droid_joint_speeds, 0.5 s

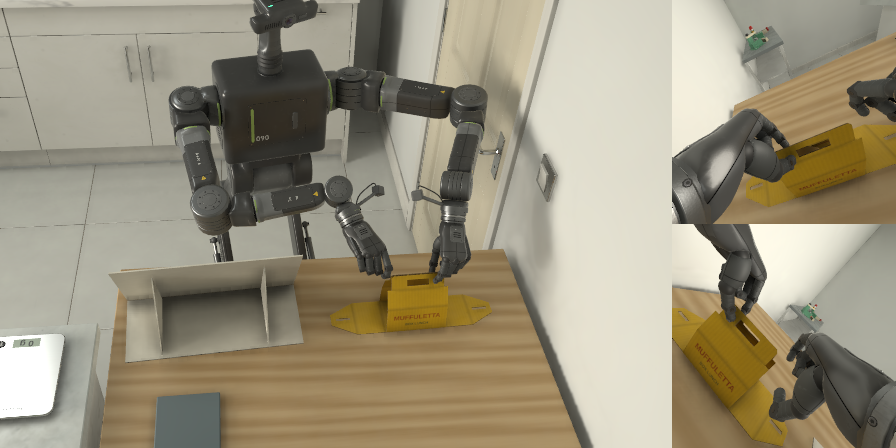R joints 78 3 -81 90 23 -77 73, 545 132 131, 34 10 -94, 91 23 35, 29, tips 16 17 107, 17 77 108, 6 43 74, -10 40 66, -22 39 60. L joints 100 57 -102 91 84 -44 37, 584 268 136, 3 -26 -96, -99 9 -6, 5, tips 17 -32 124, 15 -61 125, 7 -44 65, -10 -42 58, -21 -41 53. Torso joints 312. Base. Camera 1678 -385 1466, -68 24 -69, 29 95 5

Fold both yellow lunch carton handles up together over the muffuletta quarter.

[-0.09, 0.06, 0.03, -0.18, 0.19, -0.21, 0.07, 0.70, 0.000, 0.000, 0.000, 0.000, 0.000, 0.000, 0.000, 0.000, 0.000, 0.000, 0.000, 0.000, 0.000, 0.000, 0.000, -0.01, 0.00, 0.00, 0.00, -0.01, 0.01, 0.01, 0.93, -0.002, 0.002, 0.000, -0.001, -0.004, -0.001, 0.000, 0.000, 0.008, 0.001, 0.003, 0.008, -0.001, 0.002, 0.007, -0.001, 0.000, 0.000, 0.000]
